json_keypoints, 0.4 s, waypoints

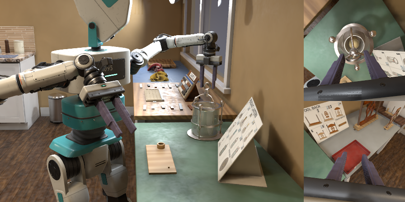R 562 -292 342, 76 -6 -64, -7 -100 0, 42. L 281 585 285, 0 -1 -100, 97 22 0, 54. Base. Camera 1220 -905 682, -65 71 -27, 74 67 1
{"right": {"points": [470.4, -285.5, 418.6, 564.3, -261.2, 341.5, 559.8, -323.0, 341.5]}, "left": {"points": [280.3, 585.2, 404.8, 316.9, 592.9, 284.9, 244.7, 576.4, 284.7]}, "base": [0.0, 0.0, 0.000]}

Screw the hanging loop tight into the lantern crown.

{"right": {"points": [470.5, -285.4, 419.1, 564.5, -261.1, 342.0, 560.0, -322.9, 341.9]}, "left": {"points": [280.0, 584.8, 404.7, 297.5, 617.8, 284.8, 263.7, 551.8, 284.6]}}
